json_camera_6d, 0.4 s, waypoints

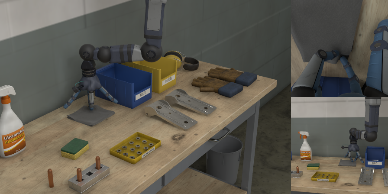R -240 40 2104, 1 91 42, -22 -41 89, 10, tips 0 -12 147, 111 0 133, 0 14 146, -111 0 133. Base. Camera 1848, -1 -90 -43
{"arm": {"position": [-0.240, 0.040, 2.104], "rotation": [-0.976, 0.098, -0.193, -0.216, -0.412, 0.885], "gripper": 0.010, "thumb": [0.000, -0.012, 0.147], "index": [0.111, 0.000, 0.133], "middle": [0.000, 0.014, 0.146], "ring": [-0.111, 0.000, 0.133]}, "base": [0.000, 0.000, 0.000]}

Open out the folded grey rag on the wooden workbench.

{"arm": {"position": [-0.240, 0.040, 2.104], "rotation": [-0.976, 0.099, -0.192, -0.216, -0.410, 0.886], "gripper": 0.000, "thumb": [0.000, -0.004, 0.147], "index": [0.115, 0.000, 0.128], "middle": [0.000, 0.006, 0.147], "ring": [-0.115, 0.000, 0.128]}, "base": [0.000, 0.000, 0.000]}
